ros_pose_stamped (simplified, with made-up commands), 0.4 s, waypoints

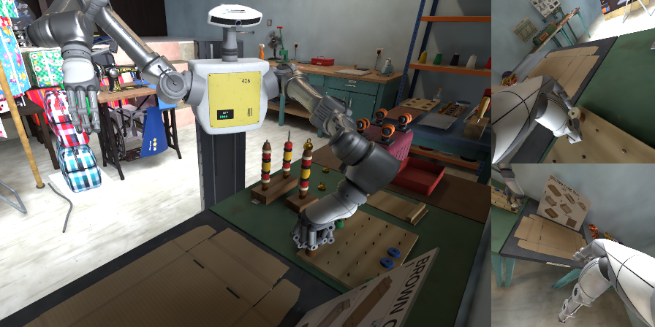R 424 -474 1078, 0 0 -100, 100 0 0, 104, tips 9 -10 133, 25 112 135, 7 113 135, -11 113 131. L 775 -29 835, 0 -1 -100, 6 100 -1, 12, tips 16 -31 122, 18 -72 123, 7 -47 76, -11 -45 67. Base. Camera 1205 -360 1305, -84 31 -44, 34 94 1
right_pose: {position: {x: 0.4237, y: -0.4738, z: 1.0783}, orientation: {x: -0.707, y: -0.707, z: 0.000, w: 0.002}}
right_gripper: {position: 0.1037}
right_thumb: {thumb_x: 0.0088, thumb_y: -0.0100, thumb_z: 0.1331}
right_index: {index_x: 0.0249, index_y: 0.1123, index_z: 0.1349}
right_middle: {middle_x: 0.0065, middle_y: 0.1127, middle_z: 0.1353}
right_ring: {ring_x: -0.0114, ring_y: 0.1131, ring_z: 0.1313}
left_pose: {position: {x: 0.7753, y: -0.0291, z: 0.8350}, orientation: {x: -0.030, y: -1.000, z: 0.006, w: 0.001}}
left_gripper: {position: 0.0121}
left_thumb: {thumb_x: 0.0165, thumb_y: -0.0311, thumb_z: 0.1221}
left_index: {index_x: 0.0177, index_y: -0.0715, index_z: 0.1235}
left_middle: {middle_x: 0.0071, middle_y: -0.0473, middle_z: 0.0761}
left_ring: {ring_x: -0.0106, ring_y: -0.0445, ring_z: 0.0674}
base: {forward: 0.0000, left: 0.0000, turn_left: 0.000}

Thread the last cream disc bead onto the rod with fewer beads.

right_pose: {position: {x: 0.4238, y: -0.4730, z: 1.0786}, orientation: {x: -0.707, y: -0.707, z: 0.000, w: 0.001}}
right_thumb: {thumb_x: 0.0088, thumb_y: -0.0099, thumb_z: 0.1331}
left_pose: {position: {x: 0.7756, y: -0.0282, z: 0.8273}, orientation: {x: -0.030, y: -1.000, z: 0.005, w: -0.001}}
left_gripper: {position: 0.0085}
left_thumb: {thumb_x: 0.0164, thumb_y: -0.0338, thumb_z: 0.1216}
left_index: {index_x: 0.0176, index_y: -0.0689, index_z: 0.1227}
left_middle: {middle_x: 0.0071, middle_y: -0.0473, middle_z: 0.0766}
left_ring: {ring_x: -0.0106, ring_y: -0.0446, ring_z: 0.0674}
base: {forward: 0.0001, left: 0.0000, turn_left: 0.000}
